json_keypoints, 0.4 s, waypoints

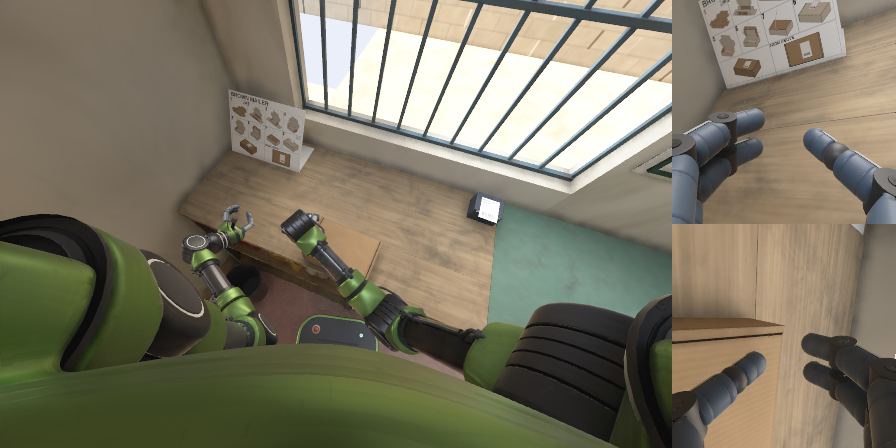R 482 143 165, 73 -4 -68, 68 -2 73, 26, tips 0 -22 146, 12 21 147, -12 21 146. L 503 436 161, 95 8 -31, -8 -87 -48, 28, tips 0 23 145, 12 -22 146, -12 -23 147. Base. Camera 95 10 925, 46 6 -88, 12 -99 0
{"right": {"points": [394.2, 147.5, 246.4, 466.3, 143.8, 147.9, 497.4, 142.7, 181.3], "thumb": [0.0, -21.7, 145.6], "index": [11.5, 21.1, 146.6], "middle": [-11.5, 21.1, 146.4]}, "left": {"points": [389.8, 426.4, 197.9, 501.4, 415.3, 148.8, 505.4, 457.3, 172.2], "thumb": [0.0, 22.9, 145.2], "index": [11.5, -22.3, 146.5], "middle": [-11.5, -22.5, 146.7]}, "base": [0.0, 0.0, 0.000]}

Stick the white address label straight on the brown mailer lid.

{"right": {"points": [422.4, 15.8, 224.6, 499.6, 9.1, 130.2, 528.7, 6.9, 165.0], "thumb": [0.0, -22.0, 145.6], "index": [11.5, 21.3, 146.9], "middle": [-11.5, 21.4, 146.7]}, "left": {"points": [390.6, 426.5, 197.6, 502.1, 415.4, 148.4, 506.1, 457.3, 171.7], "thumb": [0.0, 23.0, 145.2], "index": [11.5, -22.2, 146.3], "middle": [-11.5, -22.2, 147.0]}, "base": [-0.1, 0.0, 0.000]}
